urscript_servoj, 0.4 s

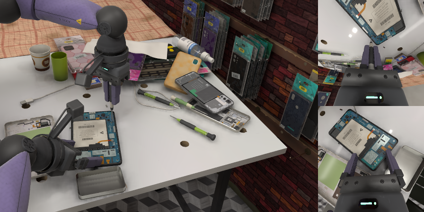R joints 57 48 -72 129 -164 57 55, 404 -37 19, 69 44 -58, 53 -85 -1, 68. L joints 110 9 -105 50 -75 85 -109, 495 55 79, 0 0 -100, -53 85 0, 9. Torso joints 201. Camera 300 -595 551, 35 73 -59, 92 -39 7
servoj([0.9881, 0.8301, -1.2631, 2.2482, -2.8656, 0.9919, 0.9579]) # right
rq_move(1) # right
servoj([1.9162, 0.1589, -1.8379, 0.8753, -1.3003, 1.4831, -1.8980]) # left
rq_move(221) # left
set_torso([0.201])

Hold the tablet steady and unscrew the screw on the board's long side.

servoj([0.9867, 0.8229, -1.2727, 2.2332, -2.8623, 1.0004, 0.9517]) # right
rq_move(0) # right
servoj([1.9224, 0.1631, -1.8371, 0.8834, -1.2996, 1.4880, -1.8941]) # left
rq_move(255) # left
